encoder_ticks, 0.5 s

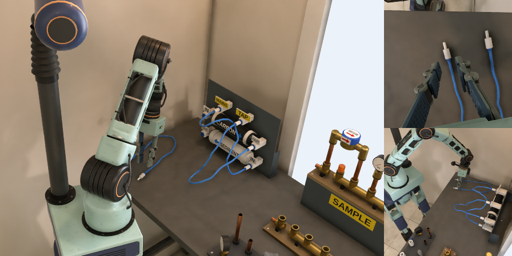R joints -41 39 18 105 -11 47 -151, 264 372 73, -14 -11 -98, -59 80 0, 30. Torso joints 420. Base. Camera -206 -1016 1226, 35 75 -56, 92 -39 6
1576,2497,2257,3243,1920,2587,328,30,420,0,0,2048

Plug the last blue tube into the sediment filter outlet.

1560,2510,2237,3252,1928,2562,322,30,421,0,0,2048
